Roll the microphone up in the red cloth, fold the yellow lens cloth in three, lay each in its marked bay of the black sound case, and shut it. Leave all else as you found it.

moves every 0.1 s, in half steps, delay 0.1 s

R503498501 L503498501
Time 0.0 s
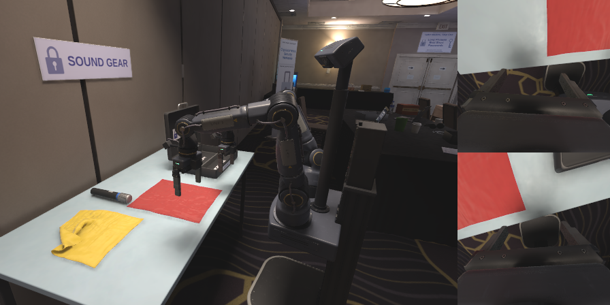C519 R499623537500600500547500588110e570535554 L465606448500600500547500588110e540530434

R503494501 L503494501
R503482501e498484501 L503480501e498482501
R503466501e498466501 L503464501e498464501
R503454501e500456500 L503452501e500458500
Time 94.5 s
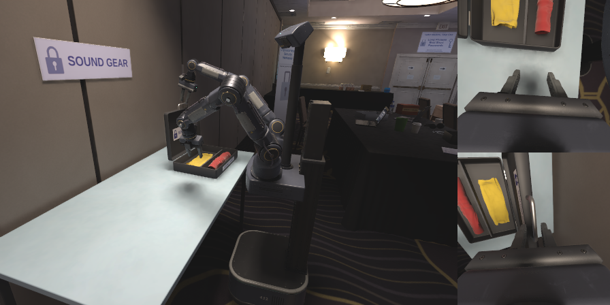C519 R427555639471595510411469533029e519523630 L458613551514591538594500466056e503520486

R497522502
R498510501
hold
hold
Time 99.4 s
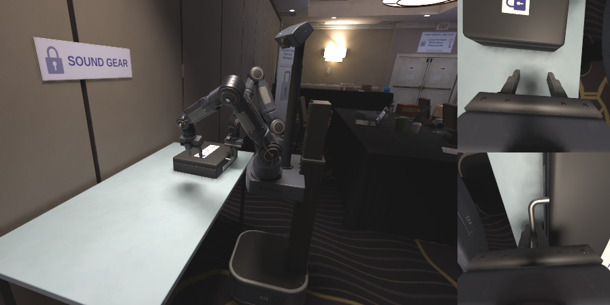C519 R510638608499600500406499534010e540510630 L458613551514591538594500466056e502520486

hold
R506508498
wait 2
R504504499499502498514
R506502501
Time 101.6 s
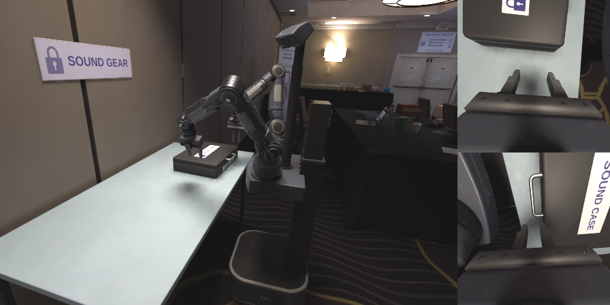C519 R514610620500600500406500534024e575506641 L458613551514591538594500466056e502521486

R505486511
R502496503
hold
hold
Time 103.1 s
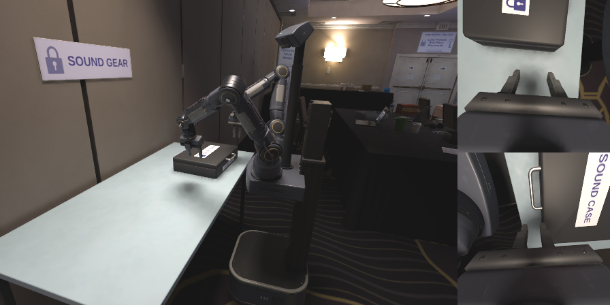C519 R515606623500600500406500535024e579506641 L458613551514591538594500466056e502521486

hold
hold
hold
hold
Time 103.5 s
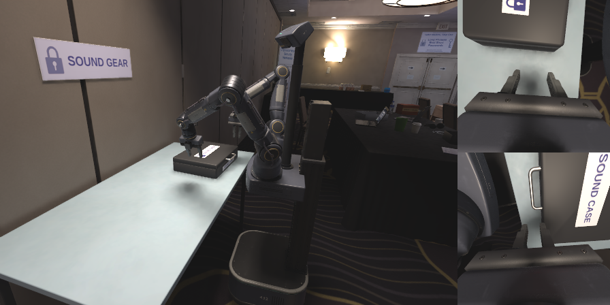C519 R515606623500600500406500535024e579506641 L458613551514591538594500466056e502521486

done
